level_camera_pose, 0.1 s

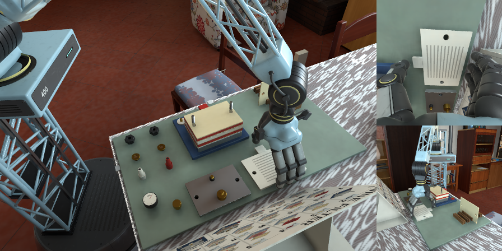R 194 663 469, 1 100 -1, 38 -1 -93, 143, tips 0 -85 176, 30 82 178, 0 82 178, -30 82 178. Base. Camera 709, -7 73 68, 100 9 0
R548666367501600499538499407143t500500500i500500500m500500500r500500500 B500500500

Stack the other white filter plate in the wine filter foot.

R548668367501600499538499407143i500499500r500499500
